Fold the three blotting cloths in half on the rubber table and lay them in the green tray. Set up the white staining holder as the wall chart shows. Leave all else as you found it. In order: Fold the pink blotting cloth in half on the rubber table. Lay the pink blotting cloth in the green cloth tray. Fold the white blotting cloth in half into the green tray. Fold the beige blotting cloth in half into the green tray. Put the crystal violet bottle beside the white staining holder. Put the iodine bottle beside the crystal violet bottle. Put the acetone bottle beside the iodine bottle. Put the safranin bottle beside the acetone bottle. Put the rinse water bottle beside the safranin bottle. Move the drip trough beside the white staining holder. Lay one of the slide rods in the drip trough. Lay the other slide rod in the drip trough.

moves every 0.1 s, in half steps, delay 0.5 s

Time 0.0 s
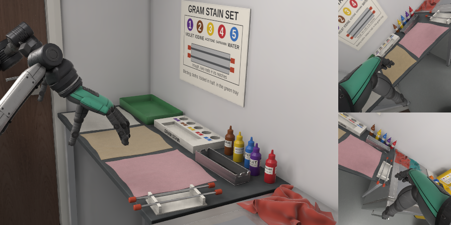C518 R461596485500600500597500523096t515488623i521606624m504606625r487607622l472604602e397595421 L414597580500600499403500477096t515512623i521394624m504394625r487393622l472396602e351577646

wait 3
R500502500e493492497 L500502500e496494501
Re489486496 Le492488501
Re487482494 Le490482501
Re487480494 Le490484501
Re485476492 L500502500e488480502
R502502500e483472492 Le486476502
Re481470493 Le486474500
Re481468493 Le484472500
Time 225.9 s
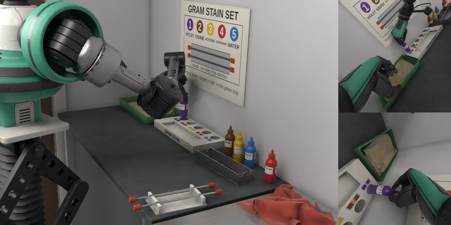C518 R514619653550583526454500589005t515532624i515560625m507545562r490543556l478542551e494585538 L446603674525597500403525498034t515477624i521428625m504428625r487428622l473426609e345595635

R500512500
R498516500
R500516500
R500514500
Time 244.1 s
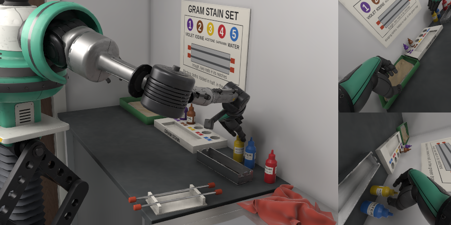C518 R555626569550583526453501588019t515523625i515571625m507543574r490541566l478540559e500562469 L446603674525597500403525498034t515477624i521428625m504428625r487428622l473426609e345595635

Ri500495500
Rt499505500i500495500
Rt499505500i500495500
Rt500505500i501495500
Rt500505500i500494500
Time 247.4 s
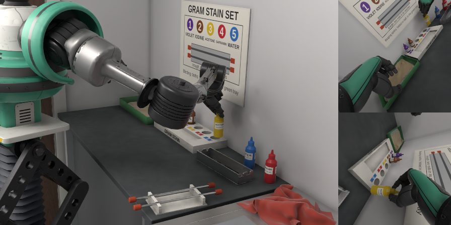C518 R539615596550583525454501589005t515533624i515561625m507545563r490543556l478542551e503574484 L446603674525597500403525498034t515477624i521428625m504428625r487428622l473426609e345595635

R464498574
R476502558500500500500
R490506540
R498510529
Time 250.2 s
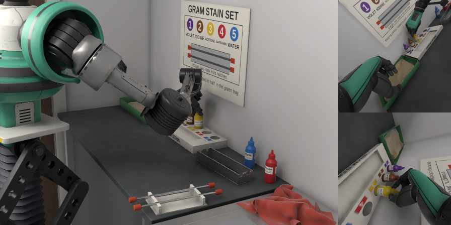C518 R527626628550583527454499589005t515533624i515561625m507545563r490543556l478542551e500587514 L446603674525597500403525498034t515477624i521428625m504428625r487428622l473426609e345595635

hold
Rt501507498i501493498
Rt501500500i500499500
Rt500499500i500501500
Rt500499500i500501500
Rt500498500i500502500
Rt500497500i500502500
Rt500493500i500507500m500498503r500498504l500499503
Rm500498505
Rm499498507r500498507l501498506
Rm499500506r500500504l500499503
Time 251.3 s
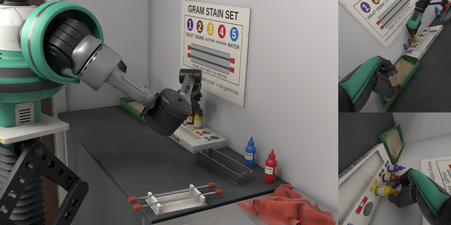C518 R527626628550583527454499589008t515531624i515563626m507545563r490543556l478542551e500587514 L446603674525597500403525498034t515477624i521428625m504428625r487428622l473426609e345595635

Rm500501506r500500504
Rm500500502l500500502
Rm500500502r500500502
Rr500500502
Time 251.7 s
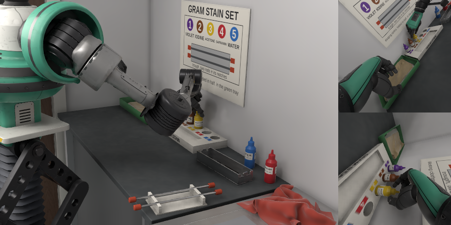C518 R527626628550583527454499589017t515524624i515570626m507543567r490541559l478541553e500587514 L446603674525597500403525498034t515477624i521428625m504428625r487428622l473426609e345595635

Rm500501502r500499501l500500501
Rr500499501
Rl501500501
R496492499
R487478494
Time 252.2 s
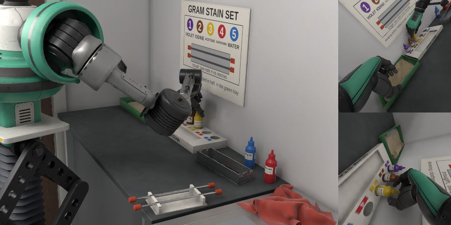C518 R527626628550583527454499589018t515524624i515571626m506543573r490541565l478540558e500587514 L446603674525597500403525498034t515477624i521428625m504428625r487428622l473426609e345595635

R478462487l500499501
R471452482
R475456469
R491470451
R512484432
R529494419498502502500
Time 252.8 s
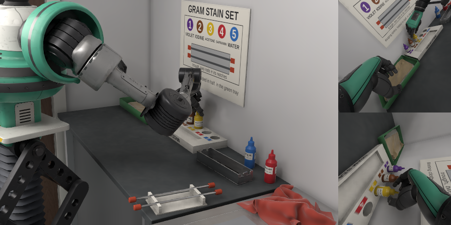C518 R526624628550583527454499589019t515524624i515571626m506544574r490540566l479540559e500587513 L446603674525597500403525498034t515477624i521428625m504428625r487428622l473426609e345595635

R538498416498504502500
R542502415500506500500
R540502415500506500500e501450421
R540500415498504500500
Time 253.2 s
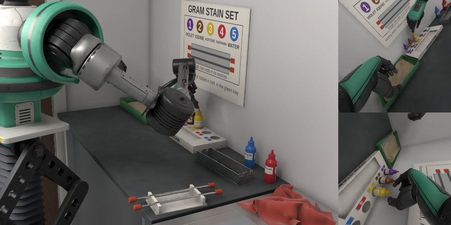C518 R522616620550582527454499589019t515524624i515571626m506544574r490540566l479539560e502584502 L446603674525597500403525498034t515477624i521428625m504428625r487428622l473426609e345595635

R542498415498504500500
R542500415500506500500
R540500415500506500500
R540500415498504500500
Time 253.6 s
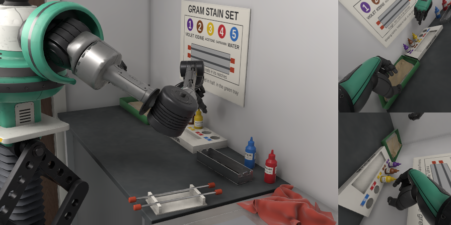C518 R530615602551583525457499590019t515524624i515571626m506544574r490540566l479539560e502576485 L446603674525597500403525498034t515477624i521428625m504428625r487428622l473426609e345595635

R540500415498504500500
R540502415498506500500
R540502415
R542502415498506500500
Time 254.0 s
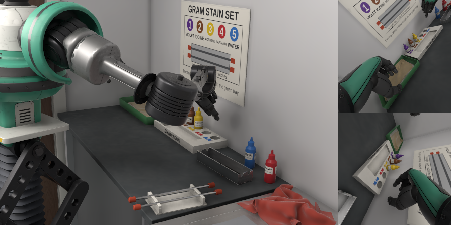C518 R538615584551583523460499592019t515524624i515571626m506544574r490540566l479539560e501562471 L446603674525597500403525498034t515477624i521428625m504428625r487428622l473426609e345595635

R544500415500506500500
R542498415500506500500
R542498415500506500500
R540500415498504500500
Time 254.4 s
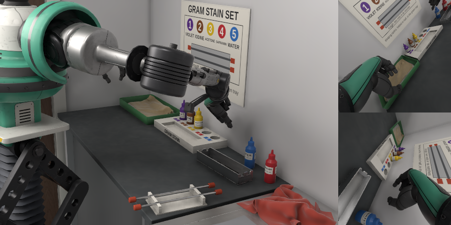C518 R546615569552583521463500593019t515524624i515571626m506544574r490540566l479539560e499548465 L446603674525597500403525498034t515477624i521428625m504428625r487428622l473426609e345595635

R538504426498502500500
R535508448
R532512467
R530512473
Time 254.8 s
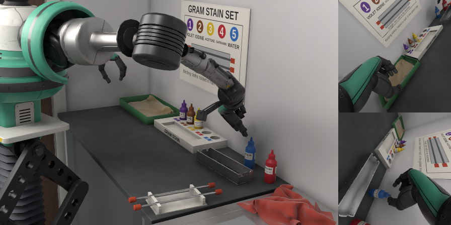C518 R555615549553583519466500594019t515524624i515571626m506544574r490540566l479539560e494534460 L446603674525597500403525498034t515477624i521428625m504428625r487428622l473426609e345595635

R523510480
R511504490
hold
hold
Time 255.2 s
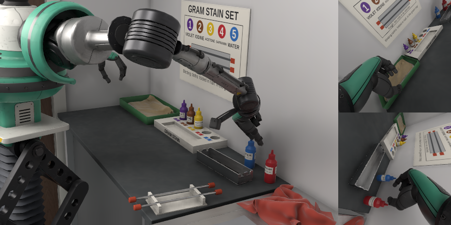C518 R562615536553583518468500595019t515524624i515571626m506544574r490540566l479539560e492534458 L446603673525597500403525498034t515477624i521428625m504428625r487428622l473426609e345595635

hold
R508510501
R516522502
R519528505
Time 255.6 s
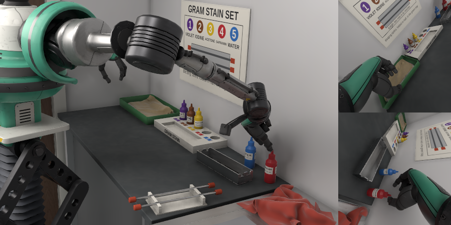C518 R567617532553583518468500595019t515524624i515571626m506544574r490540566l479539560e493536458 L446603674525597500403525498034t515477624i521428625m504428625r487428622l473426609e345595635

R517526506
R515522504
R510516503
R508512503
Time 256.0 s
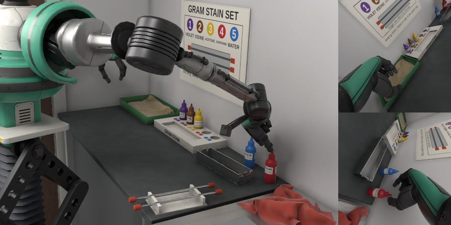C518 R568619532553583518468501595019t515524624i515571626m506544574r490540566l479539560e493537458 L446603674525597500403525498034t515477624i521428625m504428625r487428622l473426609e345595635

R508512503
hold
hold
hold
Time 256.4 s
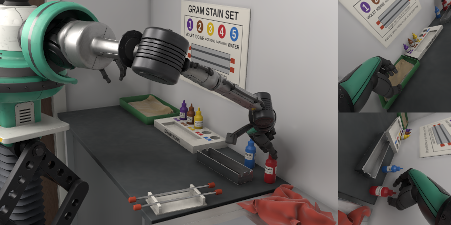C518 R571624533553583518468500595019t515524624i515571626m506544574r490540566l479539560e496543461 L446603674525597500403525498034t515477624i521428625m504428625r487428622l473426609e345595635

Rt500503500i499497500
Rt500505500i499494500
Rt500505500i500494500
Rt500505500i501493500
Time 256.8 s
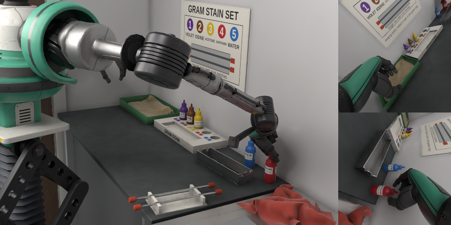C518 R573626534553583518468501595019t515524624i515571626m506544574r490540566l479539560e497544462 L446603674525597500403525498034t515477624i521428625m504428625r487428622l473426609e345595635

Rt500504500i501494500
Rt500504500i501494500
Rt500500499i500497500
Rt501506498i501494498m500500499r500500499l500500499
Rt501511497i501489496m500500497r500500497l501500497
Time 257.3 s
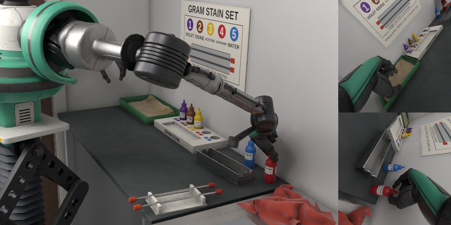C518 R573626534553583518468501595011t515528624i515565626m506544574r490540566l479539560e497544462 L446603674525597500403525498034t515477624i521428625m504428625r487428622l473426609e345595635

Rt501515496i502486495
Rm500500497r500500497l501501497
Rt501515496m500500497r500500497l501500497
Rm500500497r500500497l500500498
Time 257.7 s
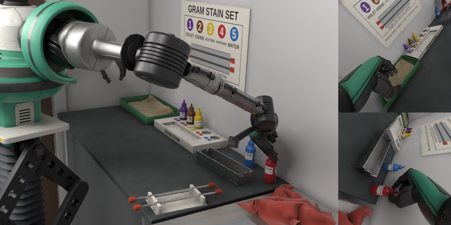C518 R573626534553583518468501595007t515530624i516561626m506544574r490540566l479539560e497544462 L446603674525597500403525498034t515477624i521428625m504428625r487428622l473426609e345595635

Ri502486495m500500497r500500497l500500498
hold
R500498500m500500497r500501497l500501498
R500492500
